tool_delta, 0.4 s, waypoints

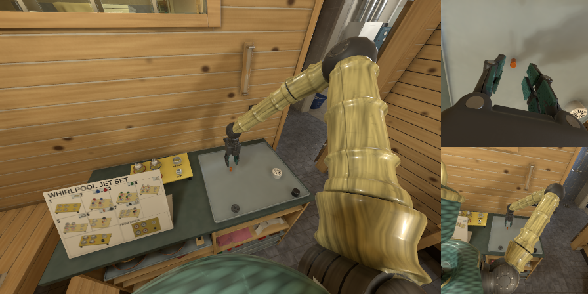R 68 660 644, -1 100 0, 97 1 26, 44. Base. Head -22 40. Camera 753, 0 64 77, 100 0 0

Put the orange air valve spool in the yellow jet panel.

R499498543500500498500 B500500500 E501500
